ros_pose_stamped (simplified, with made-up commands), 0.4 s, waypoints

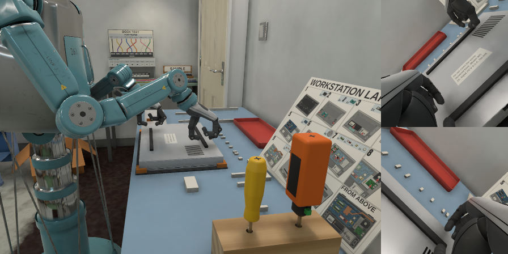R 523 -130 51, -1 0 -100, 100 4 -1, 15, tips 17 26 106, 17 69 108, 6 43 74. L 353 51 52, 0 0 -100, -100 2 0, 15, tips 17 -25 106, 17 -68 107, 6 -43 75. Base. Camera 354 -905 348, 15 94 -30, 99 -15 0
right_pose: {position: {x: 0.5226, y: -0.1297, z: 0.0509}, orientation: {x: -0.693, y: -0.721, z: 0.002, w: 0.003}}
right_gripper: {position: 0.0151}
right_thumb: {thumb_x: 0.0172, thumb_y: 0.0259, thumb_z: 0.1065}
right_index: {index_x: 0.0173, index_y: 0.0685, index_z: 0.1076}
right_middle: {middle_x: 0.0061, middle_y: 0.0434, middle_z: 0.0740}
left_pose: {position: {x: 0.3528, y: 0.0509, z: 0.0517}, orientation: {x: -0.699, y: 0.715, z: -0.001, w: 0.002}}
left_gripper: {position: 0.0154}
left_thumb: {thumb_x: 0.0168, thumb_y: -0.0254, thumb_z: 0.1062}
left_index: {index_x: 0.0171, index_y: -0.0684, index_z: 0.1073}
left_middle: {middle_x: 0.0061, middle_y: -0.0433, middle_z: 0.0745}
base: {forward: 0.0000, left: 0.0000, turn_left: 0.000}

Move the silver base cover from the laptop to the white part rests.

right_pose: {position: {x: 0.5288, y: -0.1257, z: 0.0477}, orientation: {x: -0.705, y: -0.709, z: -0.001, w: 0.000}}
right_gripper: {position: 0.0153}
right_thumb: {thumb_x: 0.0172, thumb_y: 0.0256, thumb_z: 0.1066}
right_index: {index_x: 0.0173, index_y: 0.0686, index_z: 0.1077}
right_middle: {middle_x: 0.0061, middle_y: 0.0435, middle_z: 0.0741}
left_pose: {position: {x: 0.3515, y: 0.0470, z: 0.0477}, orientation: {x: -0.708, y: 0.706, z: -0.001, w: 0.002}}
left_thumb: {thumb_x: 0.0169, thumb_y: -0.0256, thumb_z: 0.1064}
left_middle: {middle_x: 0.0061, middle_y: -0.0434, middle_z: 0.0747}
base: {forward: 0.0001, left: 0.0000, turn_left: 0.000}
